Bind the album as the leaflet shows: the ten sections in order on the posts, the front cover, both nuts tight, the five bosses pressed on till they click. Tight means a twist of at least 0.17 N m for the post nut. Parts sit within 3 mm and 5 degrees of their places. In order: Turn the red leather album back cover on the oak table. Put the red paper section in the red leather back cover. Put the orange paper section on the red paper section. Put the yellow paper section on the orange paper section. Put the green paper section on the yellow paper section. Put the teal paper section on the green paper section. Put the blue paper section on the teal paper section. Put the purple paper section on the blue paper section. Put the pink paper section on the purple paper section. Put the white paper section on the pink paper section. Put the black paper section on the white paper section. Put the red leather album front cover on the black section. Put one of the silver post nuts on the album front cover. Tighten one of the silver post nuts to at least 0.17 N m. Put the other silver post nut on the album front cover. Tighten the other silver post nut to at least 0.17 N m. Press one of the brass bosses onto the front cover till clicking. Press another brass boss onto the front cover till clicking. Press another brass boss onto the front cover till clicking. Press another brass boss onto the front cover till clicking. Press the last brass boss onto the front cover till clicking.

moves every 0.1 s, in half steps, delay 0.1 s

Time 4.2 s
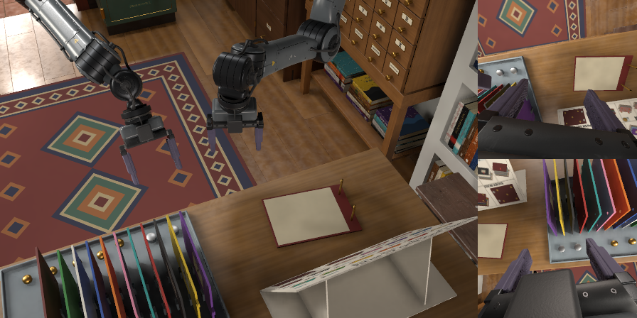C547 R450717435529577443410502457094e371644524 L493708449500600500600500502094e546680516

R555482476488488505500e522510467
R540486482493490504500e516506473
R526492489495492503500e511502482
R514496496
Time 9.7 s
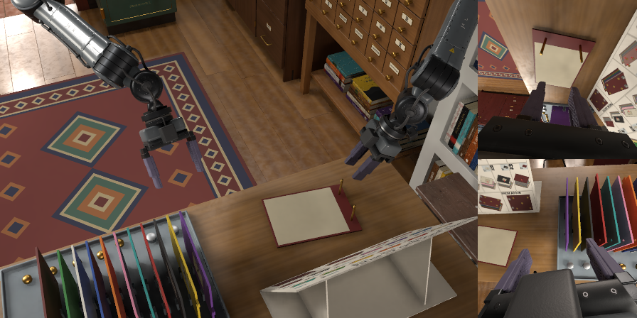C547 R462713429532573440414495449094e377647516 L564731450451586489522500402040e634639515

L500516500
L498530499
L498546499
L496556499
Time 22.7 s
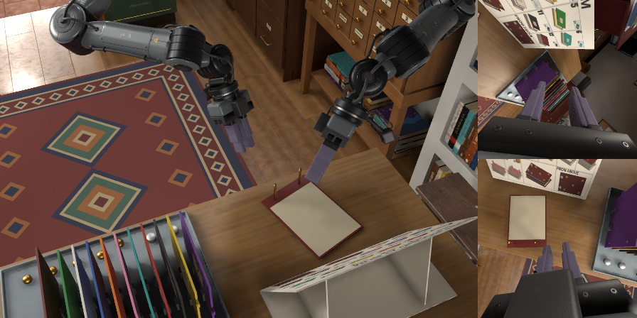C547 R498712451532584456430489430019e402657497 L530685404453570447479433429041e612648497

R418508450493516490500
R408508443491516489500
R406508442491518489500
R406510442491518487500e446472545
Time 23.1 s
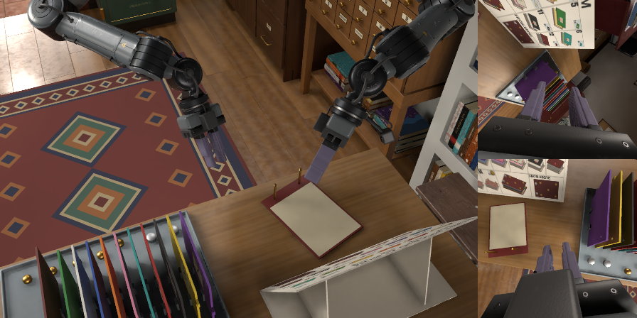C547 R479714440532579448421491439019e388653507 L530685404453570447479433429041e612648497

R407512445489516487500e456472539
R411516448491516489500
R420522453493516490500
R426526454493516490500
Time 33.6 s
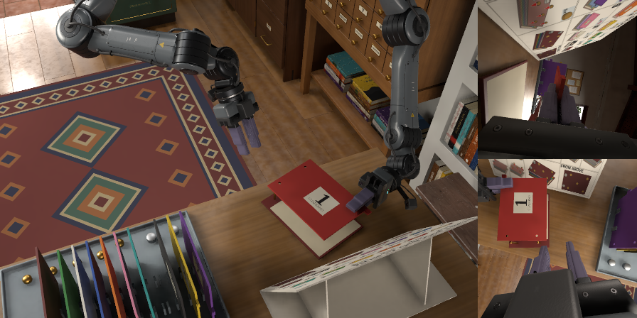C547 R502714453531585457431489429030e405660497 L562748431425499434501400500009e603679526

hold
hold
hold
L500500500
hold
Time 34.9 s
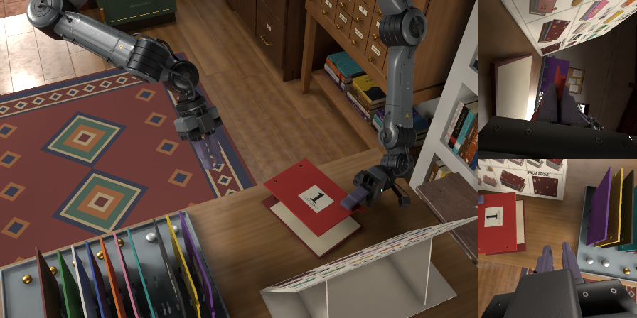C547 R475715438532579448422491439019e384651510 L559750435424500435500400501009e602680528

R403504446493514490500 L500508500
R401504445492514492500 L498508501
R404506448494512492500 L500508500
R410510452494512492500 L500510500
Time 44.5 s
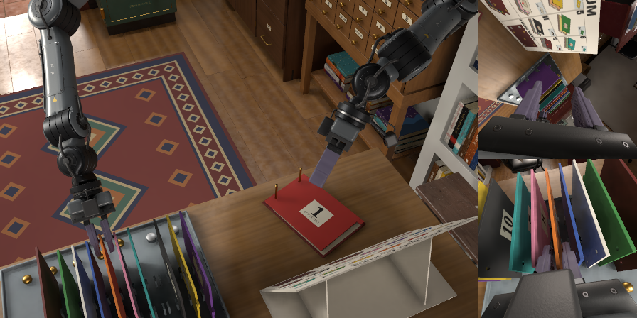C547 R419738397528564429407500463019e386655511 L533689405453571447480433428051e614648498

hold
hold
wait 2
R500496500
R500484500
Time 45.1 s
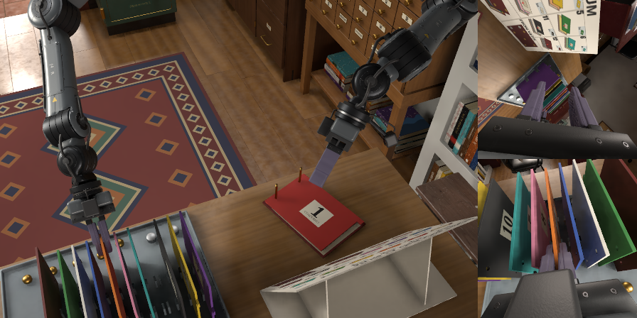C547 R419738397528564429407500463009e386655511 L533689405453571447480433428041e614648498

R499466498
R499442498498500499500 L501500498
R501420496
R501402496e464452509
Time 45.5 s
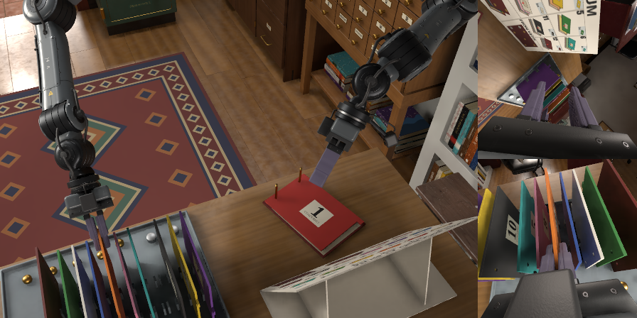C547 R419731397528564429407500464009e383652512 L533689405453571447480433428041e614648498

R502388494
R504382495
R513388497498496501500 L500502500
R536406504495490509500
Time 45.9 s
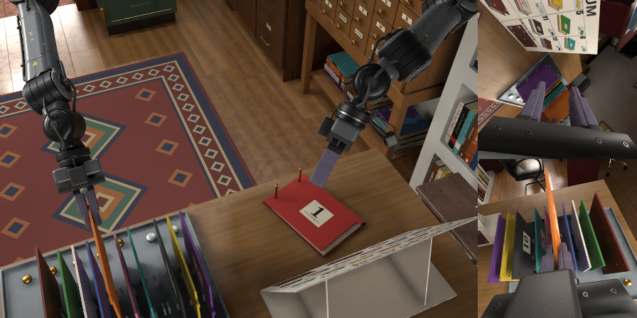C547 R419708396527564429407500464009e375642514 L533689405453571447480433428041e614648498

R565430514493482519500
R593452524488474528500
R610466529485468531500e510496478
R616472530484468533500e519498468
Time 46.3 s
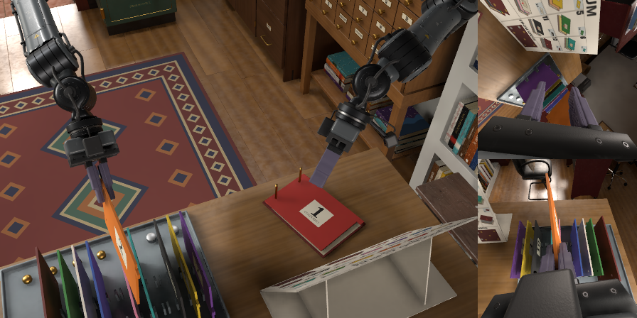C547 R436691400528564429415481450009e374637512 L533689405453571447480433428041e614648498

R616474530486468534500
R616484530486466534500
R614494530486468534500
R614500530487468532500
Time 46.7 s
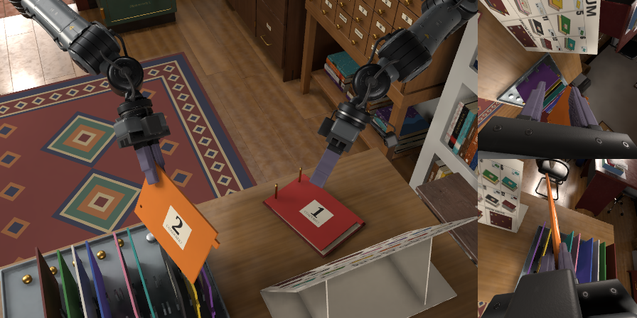C547 R461686407529564429438456435009e382639503 L533689405453571447480433428041e614648498

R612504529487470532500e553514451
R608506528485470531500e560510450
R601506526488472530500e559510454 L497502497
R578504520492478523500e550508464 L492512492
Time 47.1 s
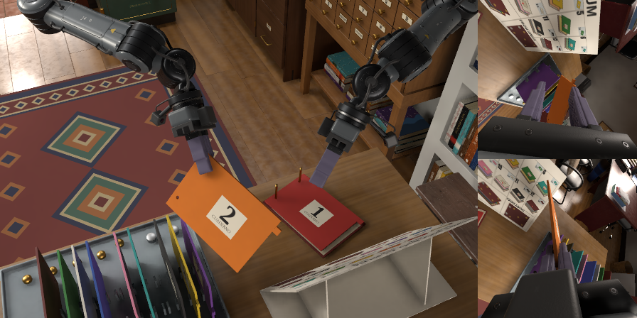C547 R483687412529564429464439430009e391642494 L533689405453571447480433428041e614648498

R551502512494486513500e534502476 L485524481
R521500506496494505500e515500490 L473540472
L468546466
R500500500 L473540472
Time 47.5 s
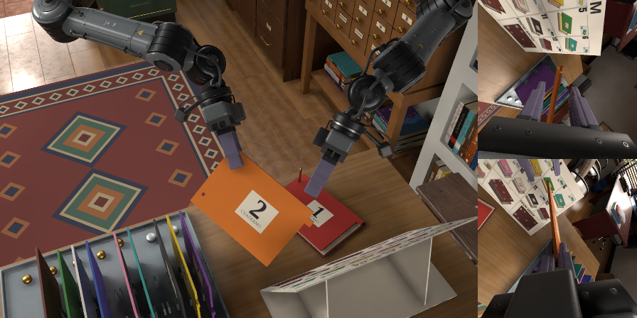C547 R495688416529564429479432429009e399642489 L529694401453571447480433428041e609650495

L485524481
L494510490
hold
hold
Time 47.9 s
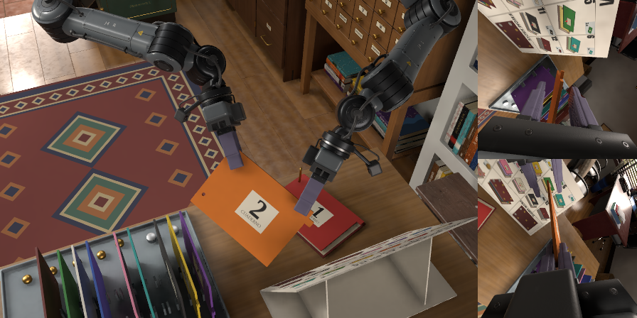C547 R495688416529564429479432429009e399643489 L525700396453571447480433428041e604651493

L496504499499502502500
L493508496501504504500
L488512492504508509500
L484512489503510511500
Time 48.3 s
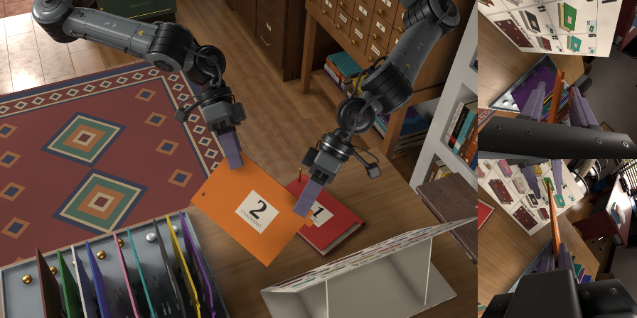C547 R495688416529564429479432429009e399643489 L525701396451570448480433428041e603652493

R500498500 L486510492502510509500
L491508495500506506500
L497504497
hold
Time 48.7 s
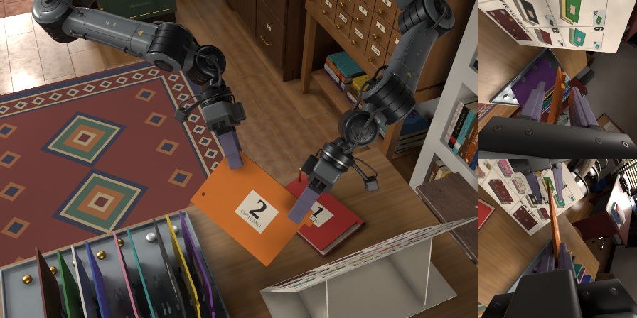C547 R495688416529564429479432429009e399643489 L522703394444567452480433429041e600652491

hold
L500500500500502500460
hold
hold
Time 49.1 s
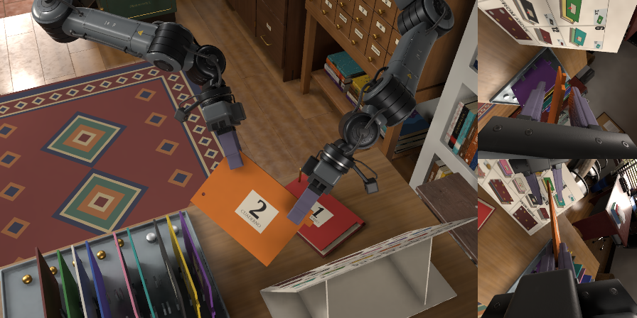C547 R495688416530564429479432429009e399643489 L522704394443567453480433429041e600652491

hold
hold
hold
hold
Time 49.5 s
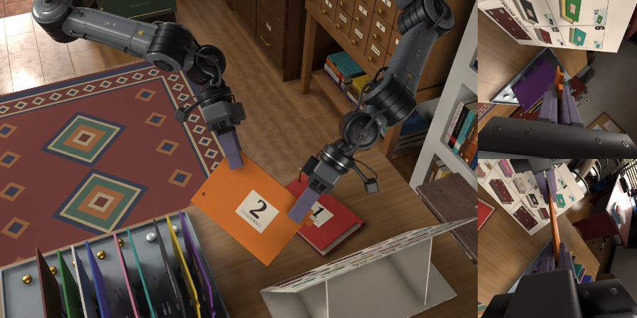C547 R495688416530565430480432429009e399643489 L522704394443567453480433429009e600652491

hold
L500500500
L500500500500500500500
hold
hold
R500500500500500500521
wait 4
R500500500
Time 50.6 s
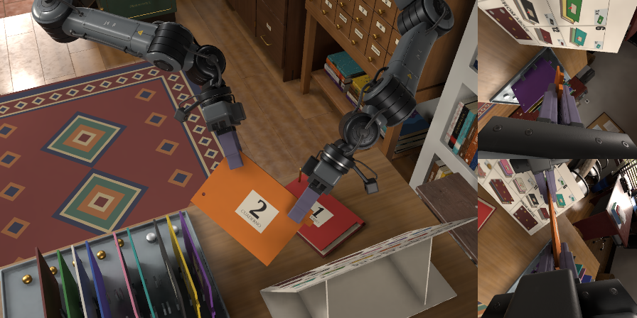C547 R495688416530565430480432429027e399642489 L522704394443567453480433429009e600652491

hold
hold
R496494505
R493482519
R486470536
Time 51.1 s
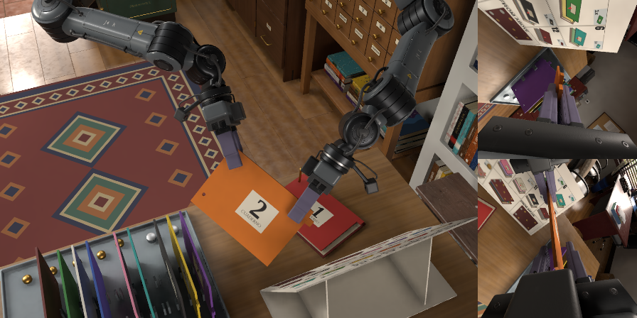C547 R494687416530565430480432429030e398642489 L522704394443567453480433429009e600652491

R480462550
R482468557500502500500 L507506506497500503500
R491486556502502499500 L518518516490502506500
R500504552 L536534533481504507500
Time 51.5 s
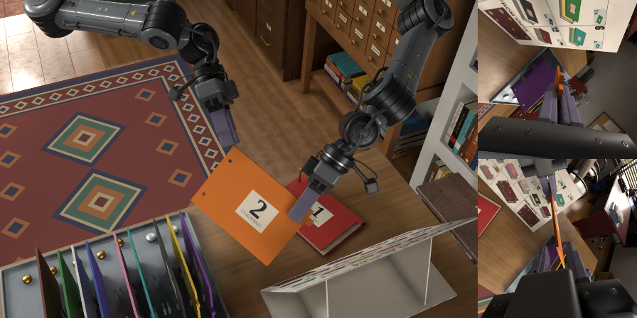C547 R490680428529564429479432429030e393641492 L523704395442566452480431430009e602654494

R503514549504504499500 L553550548470504510500
R506524545507508496500 L564560560463506514500
R511538543513512491500e512520501 L570562563460506516500
R514552537521516485500e518522501 L570560561460506516500
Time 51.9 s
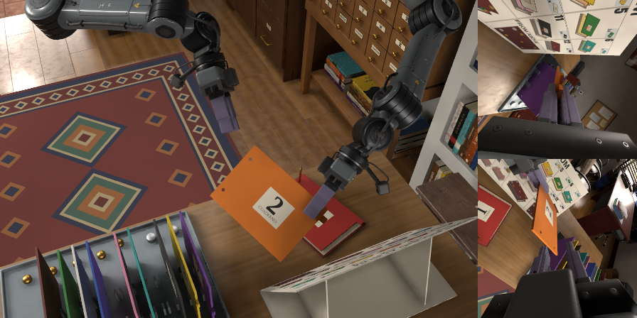C547 R491683437529566431475435428030e394644493 L533714404436552443483418445009e613661508

R520562533528522481500 L570562561461506514500
R522570531533526478500 L566562560463506514500
R524572532533528478500 L562560555467506514500
R522572531533528478500 L550558545472504511500
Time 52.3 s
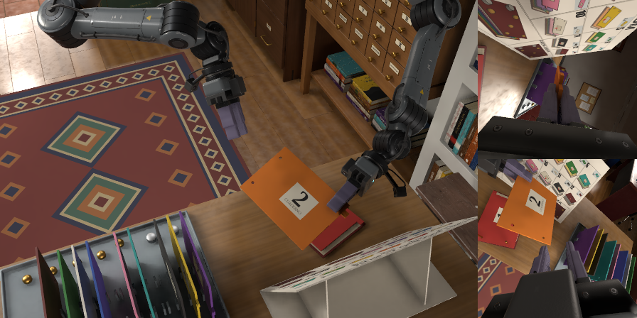C547 R496698446528576442453459422030e401653494 L550729419428523434492404475009e618669527

R523570529533528478500 L540558536476504510500
R520560526530524481500 L533556532481502509500
R517544519521516485500 L531554530481502507500
R509526513513510491500 L526548526484502506500
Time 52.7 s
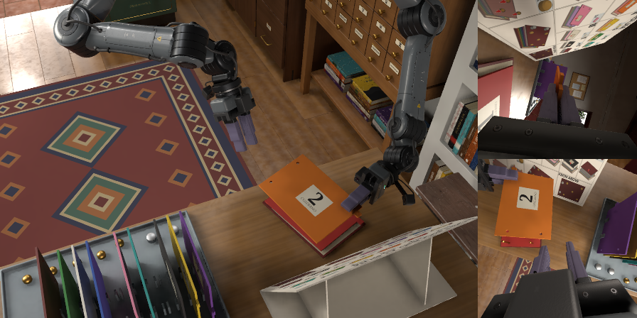C547 R500711451530584454435483426030e404659497 L558740426426508434498400491009e612675529

R503510505 L517534519488502505500
L510518509
L506508502
hold
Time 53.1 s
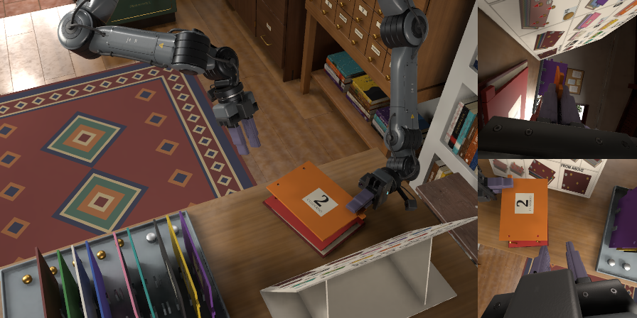C547 R502714453531585457431489428030e405661498 L562748431425500434500400500009e602679525

hold
hold
hold
R482500489497504497489 L499502510499498502500
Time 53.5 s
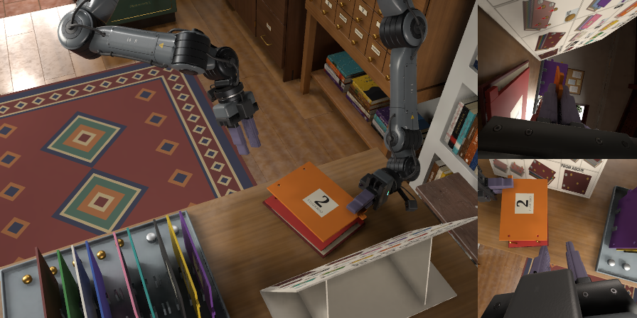C547 R502714453531585457431489428030e405661498 L563749431425500434500400500009e602679525

R463502475495508495500 L498504522498496501500
R440504462494514490500e439480531 L495506526498496501500
R425504448491518487500e428474540 L498502520499496502500
R413504440487520486500e428474548 L499500512
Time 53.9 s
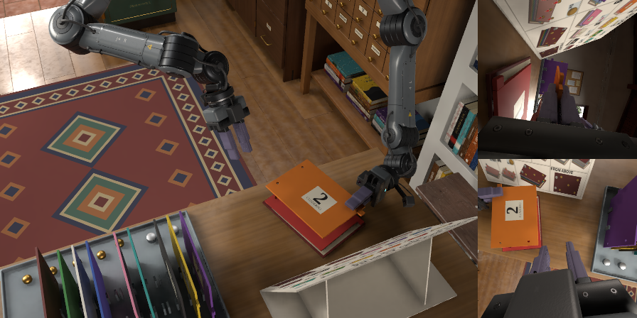C547 R492715446532582452425491434019e393658505 L562750435426499432501400501009e603680530

R410504442487522486500 L500502508
R414508443489520487500 L499502502
R418514444489520487500 L501504498
R425524450489518487500 L501506498
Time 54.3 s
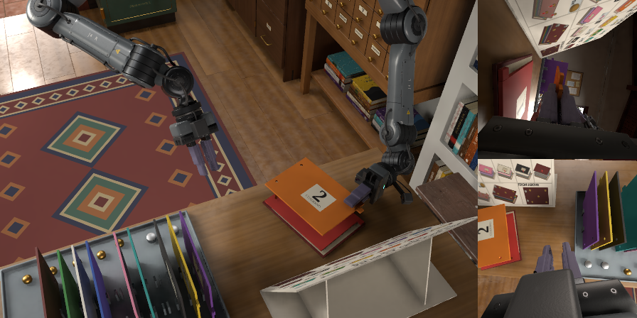C547 R473716433531574440415494447019e382654514 L562750437427499432501400501009e603681531

R431532456491516489500 L500508500
R433534456491516489500 L499510502
R437532459493516490500 L500510500
R451526468494512492500e496500505 L500508500
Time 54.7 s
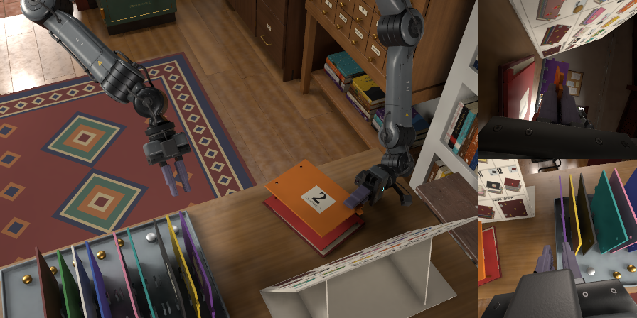C547 R460722424530568433410498458019e380654518 L562752437427499432501400501009e601681530

R469518479495508495500 L500506500
R484508489
L500502500
hold
